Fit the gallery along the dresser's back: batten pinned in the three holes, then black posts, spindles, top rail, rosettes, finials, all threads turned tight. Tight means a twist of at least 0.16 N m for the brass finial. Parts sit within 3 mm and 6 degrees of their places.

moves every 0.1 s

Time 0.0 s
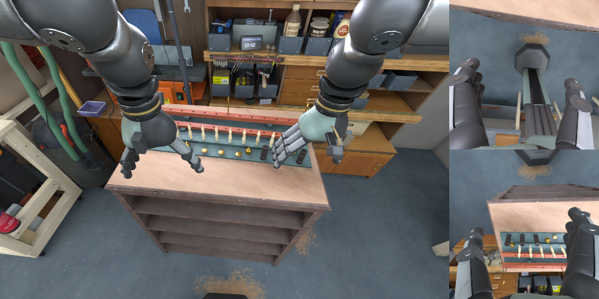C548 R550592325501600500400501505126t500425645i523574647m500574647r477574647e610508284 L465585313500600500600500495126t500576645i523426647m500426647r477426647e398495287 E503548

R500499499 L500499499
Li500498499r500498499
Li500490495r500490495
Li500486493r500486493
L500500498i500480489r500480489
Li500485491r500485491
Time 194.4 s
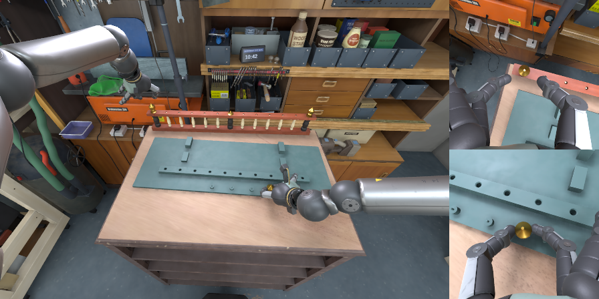C548 R542655341479573565595500530021t500479645i523600631m500518646r477600631e626563282 L418613425492586550599501515040t500530645i523397629m500472646r477401633e411536317 E503548

Ri500494505m500480491r500494505
R500494499t500516494i500494505m500479491r500494505
R499485500i500493505r500494505
R495479510500501500500i500493504r500493505
R487477525500504500500i500493504
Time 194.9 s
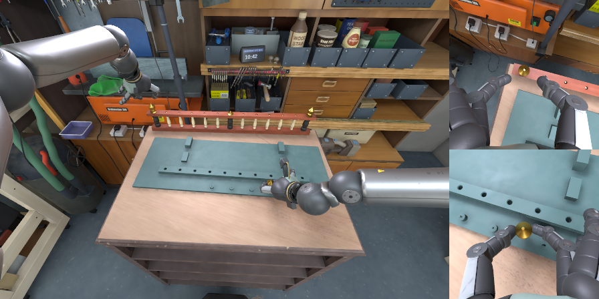C548 R541648345480573565596500529020t500480645i523589639m500518646r477590639e626560284 L418613425491586550599501515040t500530645i523397629m500472646r477401633e410536317 E503548

R481478538500507500500i500493504e468485537
R478480544500508500500i500493504r500497502e461485539
R476481547500508500500i500493504r500497502e459489536
R476482547500508500500i500494503
R478482545500509499500
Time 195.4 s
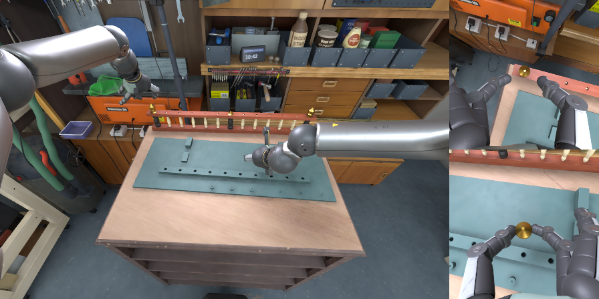C548 R530639370490573567599500515020t500480645i523580644m500518646r477586642e607554301 L418614425492587549599501515040t500530645i523397629m500472646r477401633e411536316 E503548

R478481544500509499500
R478481545500508500500
R478482546501508500500
R478482546501508500500
R478482545500508500500
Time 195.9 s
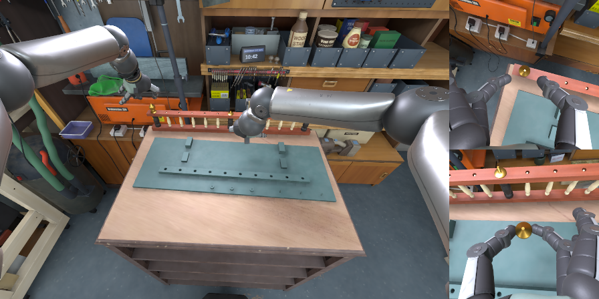C548 R518629396501574568600500499020t500480645i523579644m500518646r477586642e583552313 L418613425492586550599501515040t500530645i523397629m500472646r477401633e411536316 E503548

R478482546500508500500
R478482546501508500500
R482485541501507500500
R488492534501505500500
R493498530501504500500
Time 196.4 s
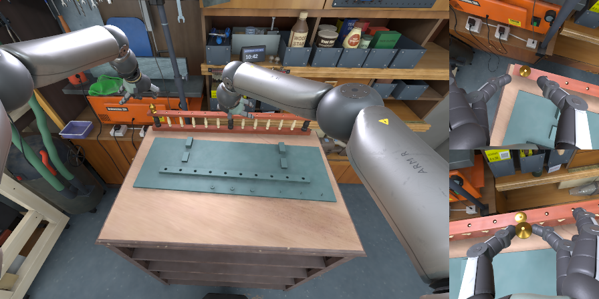C548 R508623419509574567599500486020t500480645i523579644m500518646r477586642e554552316 L418613425492586550599501515040t500530645i523397629m500472646r477401633e411536316 E503548

R497502526
R500505519
R502505511
hold
hold
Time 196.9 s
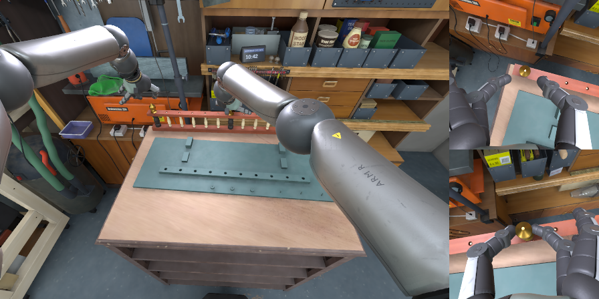C548 R507626427510574567599500485020t500480645i523579644m500518646r477586642e536558313 L418613425492586550599501515040t500530645i523397629m500472646r477401633e411536316 E503548

hold
R503499496501501500500
hold
R503499495
R505499494
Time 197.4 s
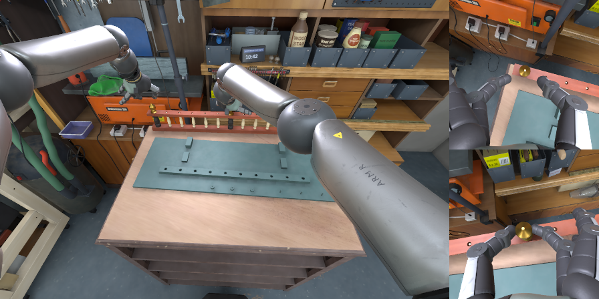C548 R508626427511573567599500484020t500480645i523579644m500518646r477586642e537558313 L418613425492586550599501515040t500530645i523397629m500472646r477401633e411536316 E503548

hold
R504500495
hold
R502501496
R501502496
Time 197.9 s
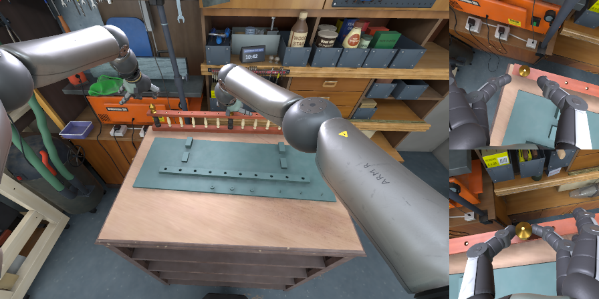C548 R508627426511573567599500484020t500480645i523579644m500518646r477586642e539558314 L418613425492586550599501515040t500530645i523397629m500472646r477401633e411536316 E503548

R501503496
R502503497
R502505497
R502504496
hold
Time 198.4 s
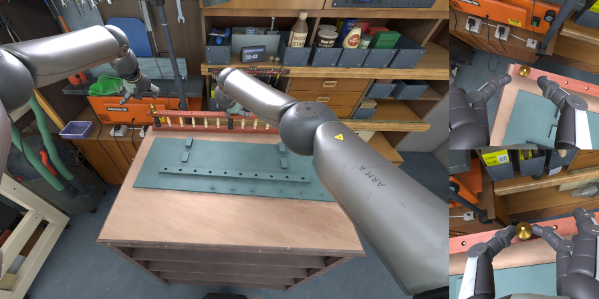C548 R508629426511573567599500484020t500480645i523579644m500518646r477586642e538559314 L418613425492586550599501515040t500530645i523397629m500472646r477401633e411536316 E503548

hold
Rt500515495i500499501m500480492
Rt500507498i500499500m500490497 Lt500497500m500503500
Rt500499500i500500499m500499500 Lt500496499i500501501m500506499r500497497
Ri500501500m500501500 Lt500499500i500499500m500501500r500496497
Rt500499500i500501500 Lt500498500i500500501m500503500
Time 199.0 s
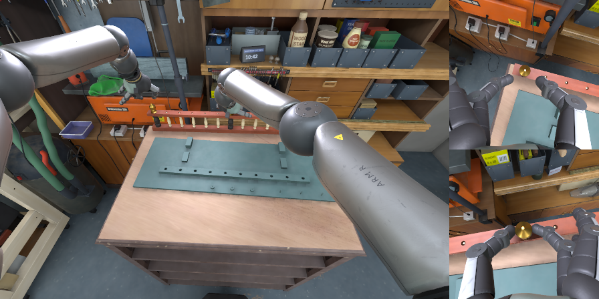C548 R508629426511573567599500484024t500478645i523579644m500520647r477586642e538559314 L418613425492586550599501515034t500528644i523397629m500475646r477400632e411536316 E503548

Rt500499500 Lt500492498i500504503m500510497r500499499
Rt500499500m500501500 Lt500499500i500501500m500502500r500498498
Rt500495500i500503499m500506500r500502499 Li500498499m500497501
Rt500491500i500513493m500509500r500509494 Lt500503501m500494502
Rt500493500i500515491m500507500r500511492
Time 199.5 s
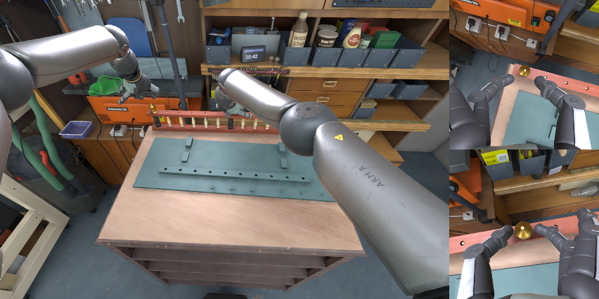C548 R508629426511573567599500484036t500472645i523587641m500526647r477591639e538559314 L418613425492586550599501515032t500526644i523397629m500476646r477397629e411536316 E503548

Rt500497500i500513491r500509493
Ri500512491r500504497
Ri500509493r500504497
hold
Rr500504496
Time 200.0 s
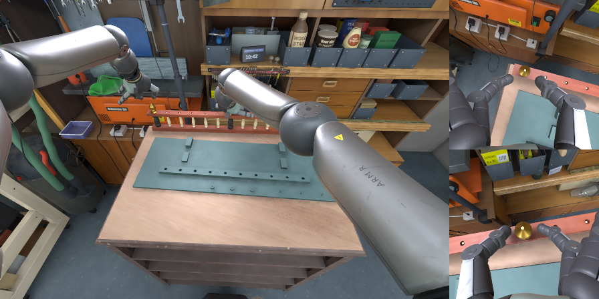C548 R508629426511573567599500484040t500470645i523601630m500528647r477598634e538559314 L418613425492586550599501515033t500526645i523397629m500475647r477397629e411536316 E503548

R502495494r500504496 L498499494500497499500
R501490490i500501499 L493500490500493497500
R500481485r500502498 L486501483500486493500
R499471481 L479502476500479490500
R504470476499499500500 L472503469499473487500
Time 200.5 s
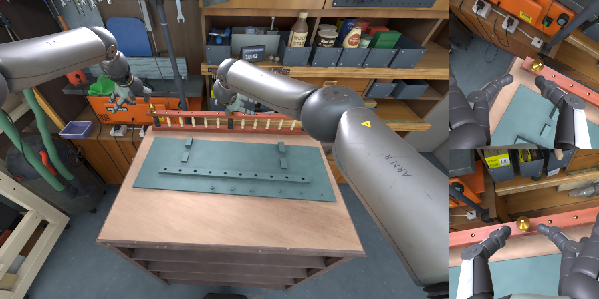C548 R507620420510573567599500485040t500470645i523602629m500528647r477596635e546553316 L410615417490588547591490539033t500526645i523397629m500475647r477397629e403536312 E503548

R511474471498499500500r500504497 L466504464499468484500
R520484467496499500500 L464505462499465483500
R525494464495499501500r500505496 L464505462499464484500
R528501462495499501500r500504496 L465505462499464485500
R529503461495499500500r500504497 L465505462500464486500
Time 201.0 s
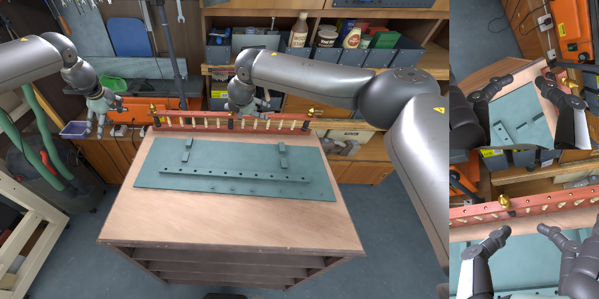C548 R518615402509577563599500487040t500470645i523602629m500528647r477599632e570545316 L391618397488591539541469586033t500526645i523397629m500475647r477397629e383540300 E503548

R529503460494499500500 L464505462500463486500
R528503460494499501500 L463505462500463486500
R527503461495499501500e533493490 L463504461500463487500
R528503461495499500500e529484488 L464504462500463489500
R528502461494499500500e528481486 L465505462500463490500e485504479
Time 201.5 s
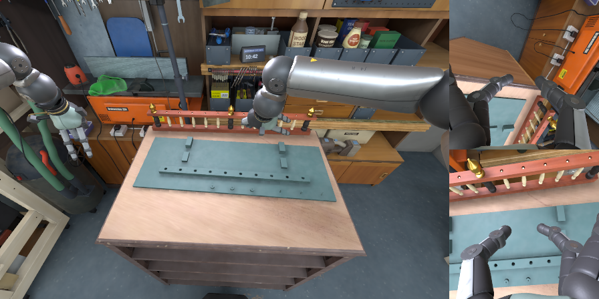C548 R533616381507582556599499489040t500470645i523602629m500528647r477602629e590540310 L370621377486594530469467589033t500526645i523397629m500475647r477397629e369544286 E503548

R528503461494499501500e529487485 L464505462500462490500
R528503461494499501500e529487483 L464504462501462491500
R528503461494499500500e527486482 L464505462501461492500
R528502461495499500500e527491481 L464504462502461492500
R528502461495499500500 L464505462502462493500
